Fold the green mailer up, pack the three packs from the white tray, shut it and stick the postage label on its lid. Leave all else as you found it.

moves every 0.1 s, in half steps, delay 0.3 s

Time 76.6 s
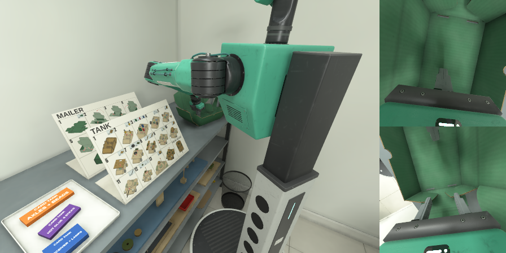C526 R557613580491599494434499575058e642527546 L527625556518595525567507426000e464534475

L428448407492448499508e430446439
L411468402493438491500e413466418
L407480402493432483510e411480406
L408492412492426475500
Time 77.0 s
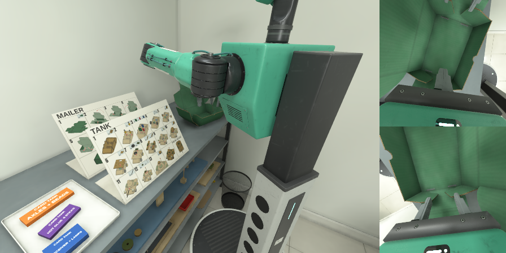C526 R557613580491599494433499575058e641527546 L524601545507598518579506439000e460514472

L410502426491422465500
L414514436492420459500
L421528447494422458500e439540390
L445564470496428458500
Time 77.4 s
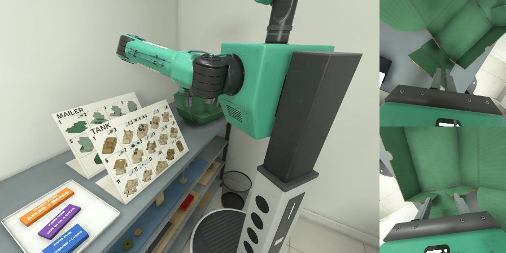C526 R557613580492599494433499574058e641527546 L505597525510598518599493485010e440509451

L475596498500440460503
L515602530502458469500
R502512498 L544584552501474482500e527554563
R499516496505500505500 L556544552501488492500e533528572
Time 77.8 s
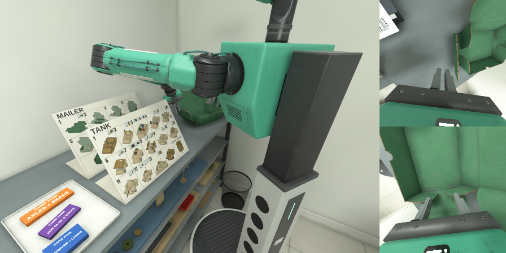C526 R556613580492599494433499575058e641527546 L488604514529592525583462542010e426519427

R495520497510498511487 L549506543500496498509
R495526495514498512500 L532486528
R495528493516500514484 L516484514502502502509
R497532492509500509500 L507490505
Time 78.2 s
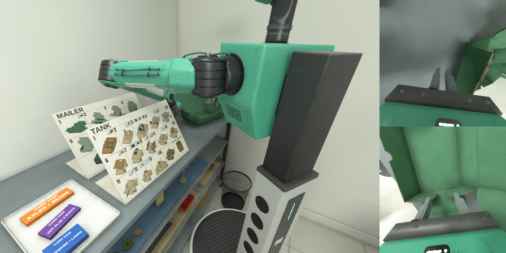C526 R556613580490599496433496575057e642527546 L494622523538587533564450559013e430531435

R501532494 L504496501
R501532496
hold
hold
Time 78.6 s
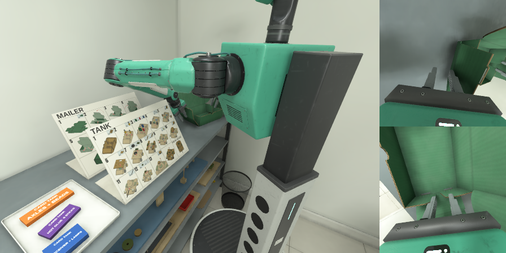C526 R554615580480598507434481573031e647528546 L499620527537586534564450558031e432531439

hold
L500500502
L503500504
hold
hold
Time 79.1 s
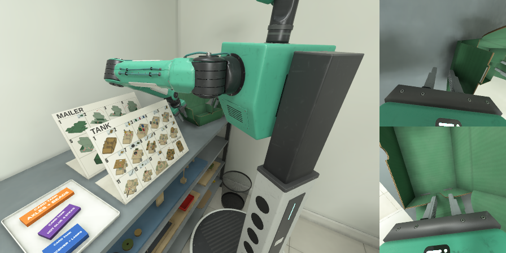C526 R554616580479598507434481573030e647528545 L499619527537586534564450558031e432531440

hold
L503494504
L509486509498502500511
L521482519
L530480528500500500526
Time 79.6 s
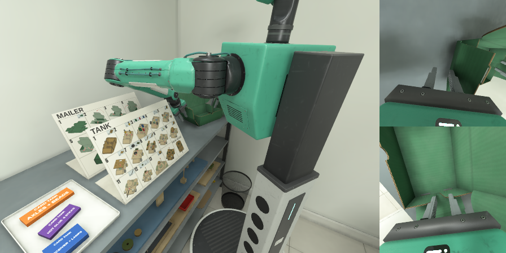C526 R554616580479598507434481573030e647528545 L499619527537586534564450558031e432531440

L540482537
L547488542500500500504e531498548
L544498540502500498500e531504544
L542506536e528506538
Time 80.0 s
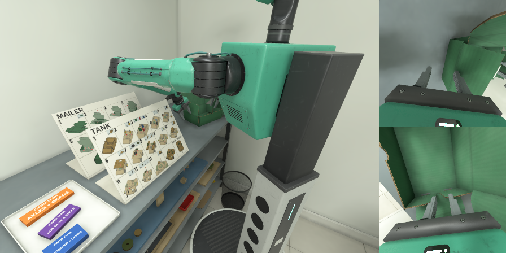C526 R554616580479598507434481573030e647528545 L504615531537587533565450558057e434530444

Re484514502 L537514529
L528516524498500502500
L519518517493500507500
L510520511488500514500
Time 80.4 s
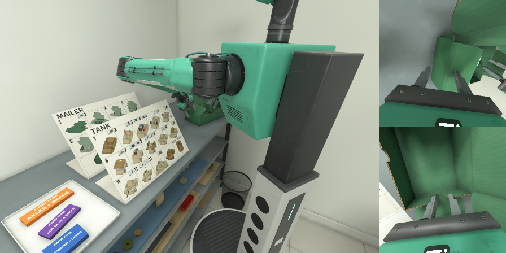C526 R554616579479598507434481573030e647528546 L513615539538586534564449557060e440530453

L502520516489500524500
L495520523491500534497
L493526519494498543500
L490532512497494549497
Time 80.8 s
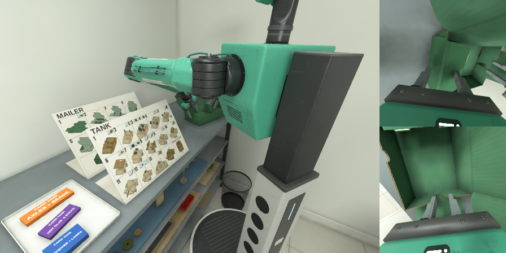C526 R554616579479597507434480573031e647528546 L516618543532590530567457560061e446530460

L489532506503492548500e573472556
L484530504505492548493
L478532503509492545500e552516535
L474536504514492540490
